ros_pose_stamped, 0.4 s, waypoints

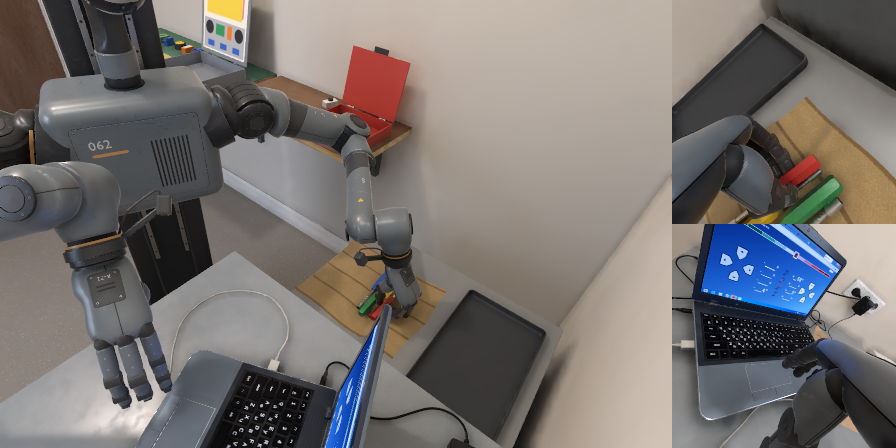R 500 -69 266, 0 0 -100, 100 0 0, 96, tips 17 -13 122, 29 106 123, 6 107 125, -18 107 121. L 438 400 25, -33 -12 -94, -88 -33 35, 13, tips 15 -31 124, 25 -61 125, 6 -61 124, -14 -43 56. Base. Camera 862 -8 753, -65 39 -65, 47 88 6
right_pose: {position: {x: 0.5004, y: -0.0687, z: 0.2656}, orientation: {x: 0.707, y: 0.707, z: 0.000, w: 0.000}}
right_gripper: {position: 0.0960}
right_thumb: {thumb_x: 0.0168, thumb_y: -0.0127, thumb_z: 0.1219}
right_index: {index_x: 0.0291, index_y: 0.1060, index_z: 0.1235}
right_middle: {middle_x: 0.0056, middle_y: 0.1070, middle_z: 0.1246}
right_ring: {ring_x: -0.0180, ring_y: 0.1068, ring_z: 0.1211}
left_pose: {position: {x: 0.4379, y: 0.4000, z: 0.0247}, orientation: {x: 0.808, y: -0.562, z: -0.101, w: 0.146}}
left_gripper: {position: 0.0135}
left_thumb: {thumb_x: 0.0153, thumb_y: -0.0310, thumb_z: 0.1235}
left_index: {index_x: 0.0248, index_y: -0.0609, index_z: 0.1248}
left_middle: {middle_x: 0.0056, middle_y: -0.0612, middle_z: 0.1239}
left_ring: {ring_x: -0.0136, ring_y: -0.0428, ring_z: 0.0565}
base: {forward: 0.0000, left: 0.0000, turn_left: 0.000}

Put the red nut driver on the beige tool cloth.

right_pose: {position: {x: 0.5004, y: -0.0685, z: 0.2655}, orientation: {x: 0.707, y: 0.707, z: 0.000, w: 0.000}}
left_pose: {position: {x: 0.4389, y: 0.4000, z: 0.0218}, orientation: {x: 0.809, y: -0.560, z: -0.101, w: 0.147}}
left_gripper: {position: 0.0119}
left_thumb: {thumb_x: 0.0153, thumb_y: -0.0300, thumb_z: 0.1235}
left_index: {index_x: 0.0248, index_y: -0.0620, index_z: 0.1248}
left_middle: {middle_x: 0.0056, middle_y: -0.0622, middle_z: 0.1238}
left_ring: {ring_x: -0.0135, ring_y: -0.0429, ring_z: 0.0565}
base: {forward: 0.0000, left: 0.0000, turn_left: 0.001}
